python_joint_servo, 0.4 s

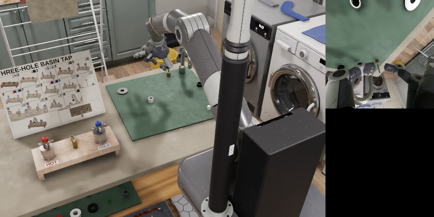R joints 2 51 -5 66 -20 51 -39, 843 -103 135, 33 -17 -93, 87 45 23, 21, tips 0 -23 158, 30 124 157, 0 21 160, -30 124 157. Torso joints 814. Base. Camera -552 558 1054, 71 -35 -61, -45 -89 -2
arm.servo_j([0.034, 0.890, -0.087, 1.144, -0.341, 0.888, -0.686])
arm.gripper.move(0.021)
arm.move_thumb(0.000, -0.023, 0.158)
arm.move_index(0.030, 0.124, 0.157)
arm.move_middle(0.000, 0.021, 0.160)
arm.move_ring(-0.030, 0.124, 0.157)
torso.move(0.814)
base.move(0.000, 0.000, 0.000)

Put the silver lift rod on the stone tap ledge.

arm.servo_j([0.131, 1.114, -0.058, 0.754, -0.440, 1.048, -1.044])
arm.gripper.move(0.022)
arm.move_thumb(0.000, -0.024, 0.158)
arm.move_index(0.030, 0.124, 0.158)
